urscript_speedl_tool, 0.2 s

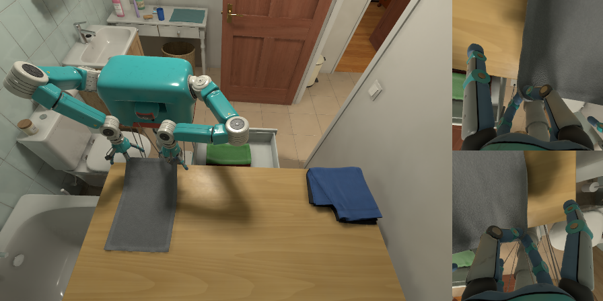R -447 928 588, 4 100 -5, -50 6 86, 0, tips 0 -19 121, 75 0 122, 0 -6 120, -75 0 122. L -221 923 568, -4 100 -6, -54 -7 -84, 1, tips 0 -1 119, 85 0 117, 0 -16 120, -81 0 120. Base. Camera 1881, 4 82 57, 100 -4 0

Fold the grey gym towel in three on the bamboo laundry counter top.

speedl(in_tool([-0.004, -0.007, -0.088, 0.00, 0.02, 0.27]), a=5) # right
rq_move(255) # right
set_thumb([0.000, 0.000, 0.000]) # right
set_index([0.000, 0.000, 0.000]) # right
set_middle([0.000, 0.000, 0.000]) # right
set_ring([0.000, 0.000, 0.000]) # right
speedl(in_tool([0.008, 0.007, -0.087, 0.00, 0.01, -0.23]), a=5) # left
rq_move(255) # left
set_thumb([0.000, 0.000, 0.000]) # left
set_index([0.000, 0.000, 0.000]) # left
set_middle([0.000, 0.000, 0.000]) # left
set_ring([0.000, 0.000, 0.000]) # left
set_base([0.000, 0.000, 0.00])
